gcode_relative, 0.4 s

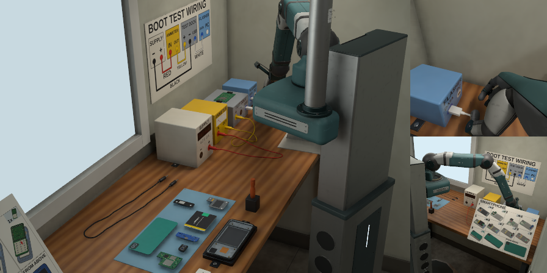R 626 -437 896, 52 15 -84, 23 -97 -3, 14, tips 17 27 106, 18 67 108, 6 43 74. Base. Camera -764 1199 1755, 66 -61 -45, -69 -72 -4

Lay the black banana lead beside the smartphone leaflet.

G91 G1 X-1.7 Y5.7 Z15.0 A0.1 B0.4 C0.5 S12.5
M100 (thumb) 0.1 1.2 0.0
M100 (index) 0.0 -2.1 -1.0
